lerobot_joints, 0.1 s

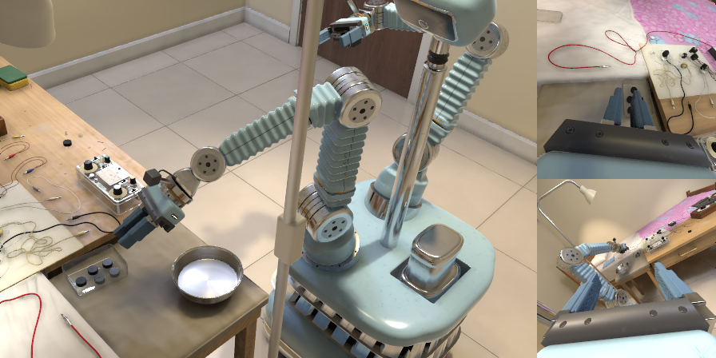R joints -15 -14 -8 118 65 81 103, 315 -62 889, -6 100 -7, 92 2 -39, 94. L joints 70 -24 3 122 134 -11 44, 201 669 722, 23 79 -57, 96 -27 1, 19. Torso joints 175. Camera -572 1119 1568, 52 -59 -62, -71 -70 7
{"right_j1.pos": -14.7, "right_j2.pos": -14.4, "right_j3.pos": -7.8, "right_j4.pos": 118.2, "right_j5.pos": 65.5, "right_j6.pos": 80.6, "right_j7.pos": 102.7, "right_grip.pos": 100, "left_j1.pos": 70.3, "left_j2.pos": -24.3, "left_j3.pos": 3.3, "left_j4.pos": 122.2, "left_j5.pos": 134.1, "left_j6.pos": -11.2, "left_j7.pos": 44.3, "left_grip.pos": 20, "t1.pos": 175.5}

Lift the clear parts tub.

{"right_j1.pos": -14.7, "right_j2.pos": -14.4, "right_j3.pos": -7.8, "right_j4.pos": 118.2, "right_j5.pos": 65.4, "right_j6.pos": 80.7, "right_j7.pos": 102.7, "right_grip.pos": 100, "left_j1.pos": 69.2, "left_j2.pos": -19.5, "left_j3.pos": 6.3, "left_j4.pos": 115.4, "left_j5.pos": 137.7, "left_j6.pos": -24.9, "left_j7.pos": 45.6, "left_grip.pos": 19, "t1.pos": 175.5}
